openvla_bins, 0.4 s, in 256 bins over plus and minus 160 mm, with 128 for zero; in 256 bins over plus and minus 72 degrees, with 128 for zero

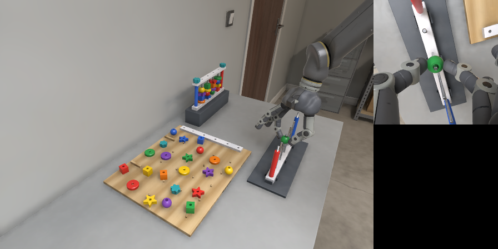R 344 40 832, -21 87 45, -61 -47 64, 23, tips 0 -25 176, 30 95 176, 0 21 177, -30 95 176. Base. Camera 595, 1 -85 -52

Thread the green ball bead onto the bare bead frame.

127 166 151 128 128 128 14 128 128 128 128 128 128 128 128 128 128 128 128 128 128 128
